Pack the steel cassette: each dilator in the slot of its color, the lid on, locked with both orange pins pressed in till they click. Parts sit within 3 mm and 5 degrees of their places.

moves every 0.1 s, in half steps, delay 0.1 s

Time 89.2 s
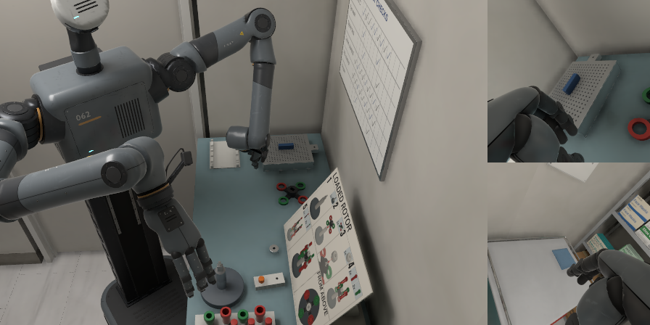C543 R469683375500600500558500419096t517487622i529606623m506607625r482607621e367655389 L506773537501600504455504411022t517472623i525433625m506434625r487460566e508660563

L500504392500506500500
L500504392498506500500e524570453
L498504392498506500500e521568447
L498504392498506500500e518564440
L498504392498506502500
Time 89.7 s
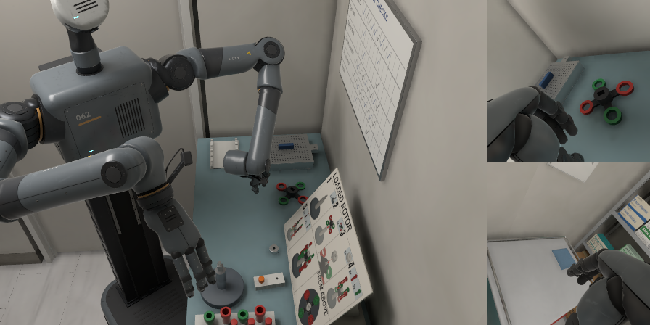C543 R469683375500600500558500419096t517487622i529606623m506607625r482607621e367654389 L506774510501600503450503413022t517472623i525433625m506434625r487460566e513676553

L499502394500506500500
L499502394498506500500
L499504394
L497504394498504500500
L498502392498506500500e495520406
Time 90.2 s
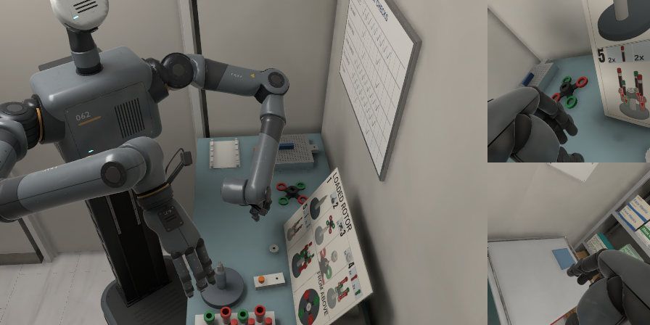C543 R469683375500600500558500419096t517487622i529606623m506607625r482607621e367655389 L506775481501600502446502416022t517472623i525433625m506434625r487460566e515691532

L497502394498506500500e494500400
L498502392498506500500e488496401
L499504394498506500500
L501506399498506500500
L499508407498506502500
